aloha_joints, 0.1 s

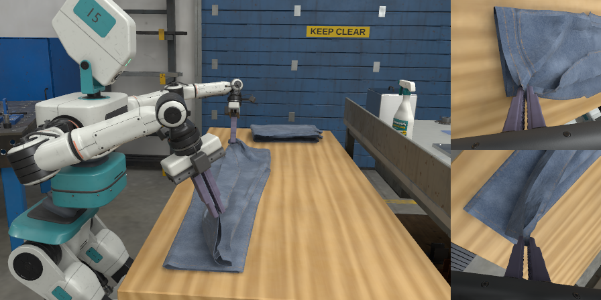R joints 104 72 -83 84 -79 88 -111, 525 -427 140, 33 23 -92, 74 54 40, 8. L joints 104 59 -105 33 -62 104 -22, 484 545 67, 1 -39 -92, 2 -92 39, 5. Torso joints 216. Base. Camera 629 -1309 517, -9 96 -26, 99 10 1
[1.818, 1.027, -1.827, 0.583, -1.090, 1.816, -0.377, 0.04, 1.819, 1.256, -1.455, 1.471, -1.380, 1.540, -1.942, 0.06, 0.216, 0.000, 0.000, 0.000]

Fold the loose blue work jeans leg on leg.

[1.835, 1.032, -1.826, 0.590, -1.097, 1.828, -0.368, 0.04, 1.795, 1.358, -1.441, 1.577, -1.351, 1.499, -1.945, 0.05, 0.216, 0.000, 0.000, 0.000]
